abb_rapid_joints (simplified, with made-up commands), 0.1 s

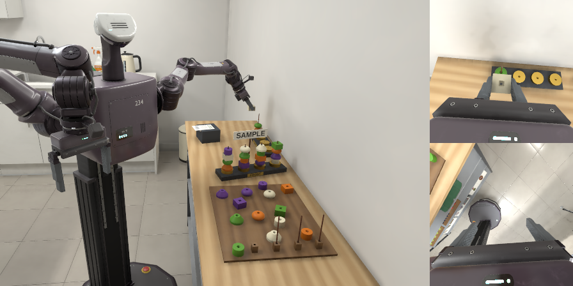R joints 9 137 19 129 -74 53 141, 331 -293 318, 0 0 -100, 0 -100 0, 110. L joints 69 124 -89 49 -48 32 -102, 56 900 188, 40 41 -82, 71 -70 0, 37. Torso joints 729. Base. Camera 994 -640 702, -57 73 -38, 78 62 3
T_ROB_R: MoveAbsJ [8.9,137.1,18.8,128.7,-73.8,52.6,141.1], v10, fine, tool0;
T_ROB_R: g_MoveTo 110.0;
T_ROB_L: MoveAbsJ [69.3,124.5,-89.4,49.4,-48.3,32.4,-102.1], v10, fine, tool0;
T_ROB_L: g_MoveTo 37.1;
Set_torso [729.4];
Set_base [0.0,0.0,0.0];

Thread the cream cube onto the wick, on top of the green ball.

T_ROB_R: MoveAbsJ [8.9,137.2,18.8,128.6,-73.8,52.6,141.2], v10, fine, tool0;
T_ROB_L: MoveAbsJ [68.8,123.3,-89.4,48.1,-48.1,32.8,-101.9], v60, fine, tool0;
T_ROB_L: g_MoveTo 27.4;
Set_base [-0.1,0.1,0.0];
